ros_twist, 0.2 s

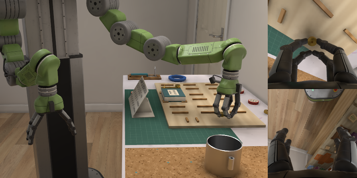R 405 -139 30, 0 0 -100, 0 100 0, 126, tips 18 -74 147, 18 74 147, -18 74 147, -18 -74 147. L 584 501 46, 0 0 -100, -15 99 0, 19, tips 19 16 146, 18 -18 146, -18 -8 143, -18 7 143. Base. Camera 1339 -315 490, -84 45 -31, 47 88 0

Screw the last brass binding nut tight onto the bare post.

right_twist: {linear: {x: 0.000, y: 0.000, z: 0.000}, angular: {x: 0.00, y: 0.00, z: 0.00}}
right_gripper: {position: 0.126}
right_thumb: {thumb_x: 0.000, thumb_y: 0.000, thumb_z: 0.000}
right_index: {index_x: 0.000, index_y: 0.000, index_z: 0.000}
right_middle: {middle_x: 0.000, middle_y: 0.000, middle_z: 0.000}
right_ring: {ring_x: 0.000, ring_y: 0.000, ring_z: 0.000}
left_twist: {linear: {x: -0.066, y: 0.000, z: 0.130}, angular: {x: 0.01, y: -0.01, z: 1.40}}
left_gripper: {position: 0.004}
left_thumb: {thumb_x: 0.000, thumb_y: 0.000, thumb_z: 0.000}
left_index: {index_x: 0.000, index_y: 0.000, index_z: 0.000}
left_middle: {middle_x: 0.000, middle_y: 0.000, middle_z: 0.000}
left_ring: {ring_x: 0.000, ring_y: 0.000, ring_z: 0.000}
cmd_vel: {linear: {x: 0.000, y: 0.000}, angular: {z: 0.00}}
